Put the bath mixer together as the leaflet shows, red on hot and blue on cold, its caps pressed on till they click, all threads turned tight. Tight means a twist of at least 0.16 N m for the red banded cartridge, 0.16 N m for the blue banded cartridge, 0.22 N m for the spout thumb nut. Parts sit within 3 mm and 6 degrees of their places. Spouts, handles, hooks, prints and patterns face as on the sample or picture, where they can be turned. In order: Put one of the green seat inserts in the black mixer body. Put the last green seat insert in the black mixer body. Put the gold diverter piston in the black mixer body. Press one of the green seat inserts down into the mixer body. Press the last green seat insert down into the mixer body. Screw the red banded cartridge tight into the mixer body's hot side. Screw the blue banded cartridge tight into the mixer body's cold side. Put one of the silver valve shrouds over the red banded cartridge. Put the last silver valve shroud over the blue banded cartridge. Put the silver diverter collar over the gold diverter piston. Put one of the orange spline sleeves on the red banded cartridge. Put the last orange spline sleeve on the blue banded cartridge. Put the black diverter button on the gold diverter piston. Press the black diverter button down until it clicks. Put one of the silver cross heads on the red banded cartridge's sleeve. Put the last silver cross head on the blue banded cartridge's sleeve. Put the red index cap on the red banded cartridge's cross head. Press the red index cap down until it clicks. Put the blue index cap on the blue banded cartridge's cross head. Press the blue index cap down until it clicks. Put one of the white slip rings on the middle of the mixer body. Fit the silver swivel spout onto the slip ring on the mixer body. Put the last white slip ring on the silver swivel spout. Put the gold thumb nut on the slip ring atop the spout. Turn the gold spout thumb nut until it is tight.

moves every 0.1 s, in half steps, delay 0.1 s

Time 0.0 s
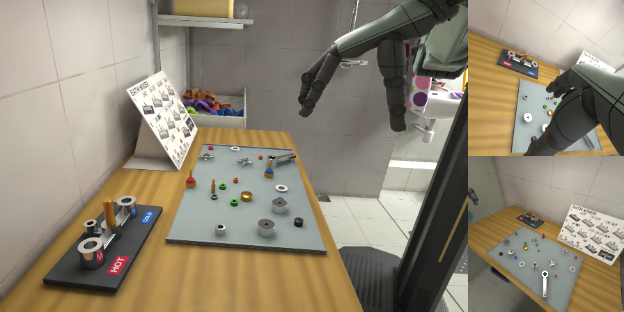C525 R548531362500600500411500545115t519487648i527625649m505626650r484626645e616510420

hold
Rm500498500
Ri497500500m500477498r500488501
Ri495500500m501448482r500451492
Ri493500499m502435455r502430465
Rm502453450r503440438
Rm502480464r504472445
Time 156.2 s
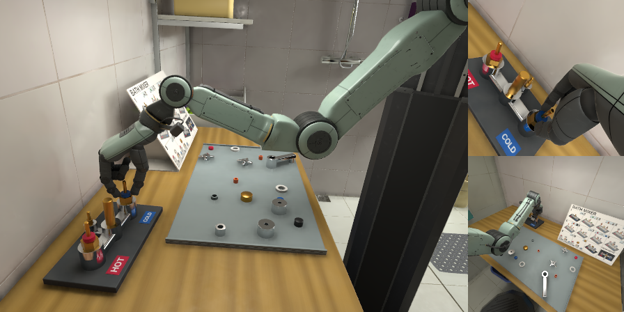C525 R441593398497600499405497469012t519535649i521576650m508554592r486549582e552561419

Rt487504500i513496500
Rt485508500i514492500
Rt490509500i508491500
Rt500510499i501490498
Rt508512499i494488497
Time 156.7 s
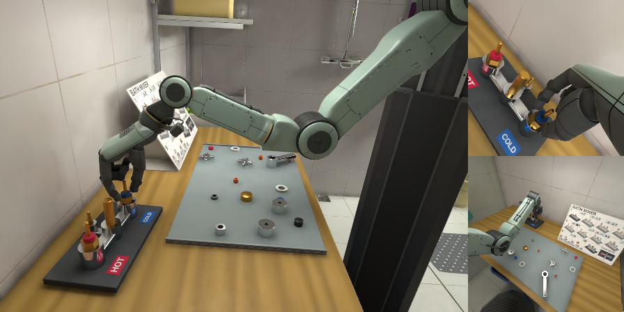C525 R441593398497600499405497469005t503539649i537571651m508554592r486549582e552561419

Rt511513499i493487496
Rt511507500i494492497
Rt511506499
Rt512506498i495492496
Rt513507498i495492496
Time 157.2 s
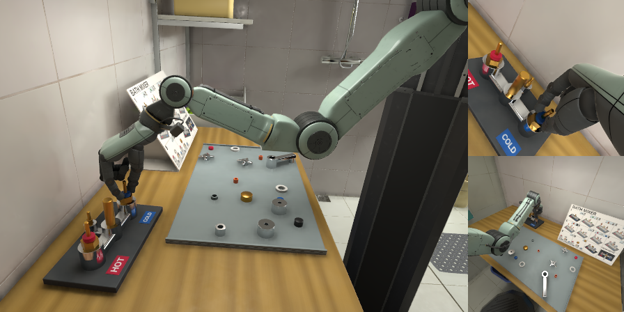C525 R441593398497600499405497469000t506544649i533567650m508554592r486549582e552561418

Rt514507498i494492496
Rt515508497i494492496
Rt515509497i494491496
Rt516510497i495490496
hold
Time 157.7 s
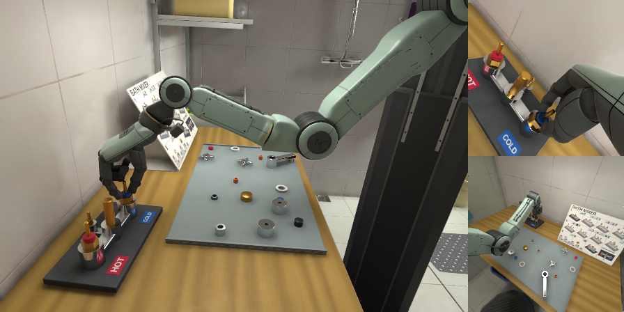C525 R441593397497600498405497468003t508540647i526570650m508554592r486549582e552561418

Rt511496501i497504500
Rt509493501i499507501
Rt507494501i500507501
Rt497497500i505503500
Rt489502500i511499500
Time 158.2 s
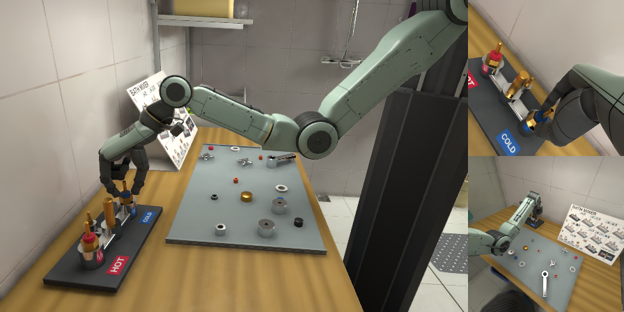C525 R441593398497600499405497469013t519533649i522577650m508554592r486549582e552561419

Rt485507500i514494500
Rt487508500i511492500
Rt496509500i504491499
Rt505512499i496489497
Rt511514498i493487496
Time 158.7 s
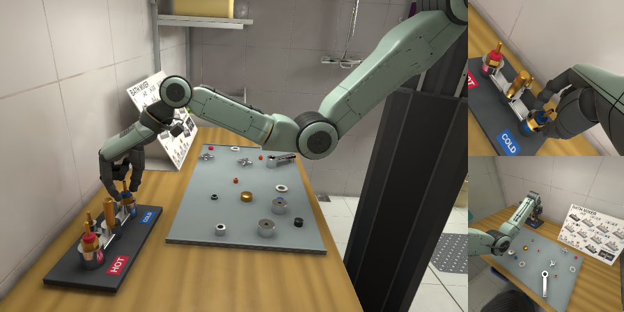C525 R441593398497600499405497469003t502540649i537570650m508554592r486549582e552561419

Rt512508500i494491498
Rt511506500
Rt511506499i495492497
Rt512507498i495492496
Rt514507498i494492496
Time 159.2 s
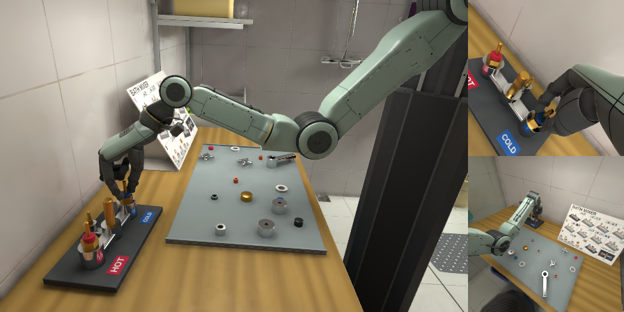C525 R441593398497600499405497469000t506544649i533567650m508554592r486549582e552561418

Rt515507498i494492496
Rt517508498i494492496
Ri495491496
Rt517509497i496490496
Rt513509498
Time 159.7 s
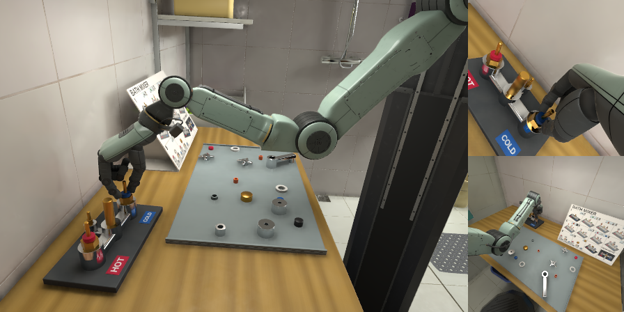C525 R440593398497600498405497468001t508542648i525570650m508554592r486549582e552560419

Rt512502499i499497498
Rt510494501i499505500
Rt510491502i500508501
Rt506493501
hold
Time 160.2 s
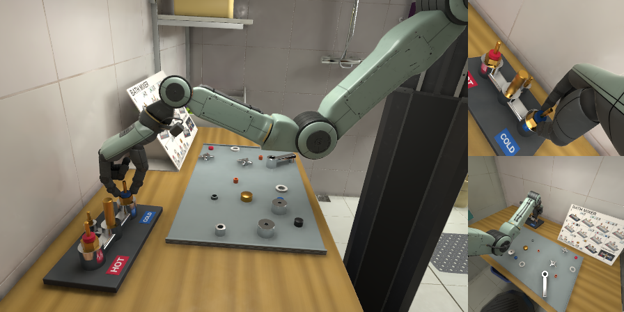C525 R441593398497600498405497469010t517536648i521575650m508554592r486549582e552561419

hold
hold
hold
Ri499501500m500499498r500500499
Rm500498498r500499498
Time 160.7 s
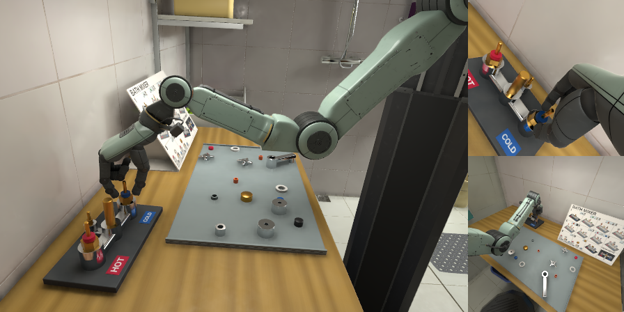C525 R441593398497600499405497469015t519532648i522579650m508554592r486549582e552561419

R500498500i499502500
R500478500t500496500i499505500
R502452500t500493500i499508500
R520432498500496500500t500490500i499510500
R542426496500490500500t500489500i499511500
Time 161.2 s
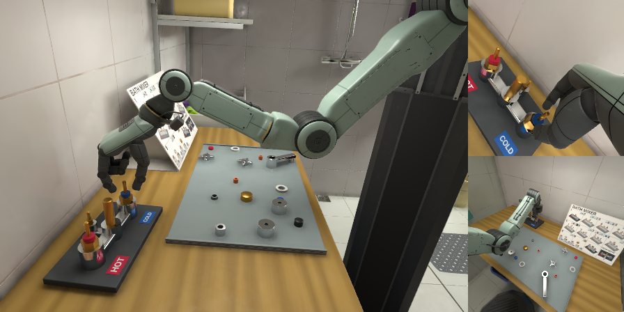C525 R441590398497600499405497469018t519530649i520582650m508552590r486548580e551560418

R570448493502488498500t500489500i499510500
R591484489502488498500i500507500
R601508487500486498500
R603518488500486496500
R604522490502486496500
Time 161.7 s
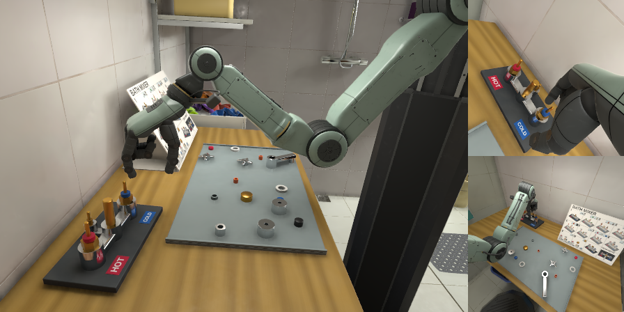C525 R460578396496600499409496459040t519515649i519597650m508552590r486548580e561567419

R603522488502486496500
R603522488500488496500
R603522488500488496500
R603522488500486496500
R603522488502486498500
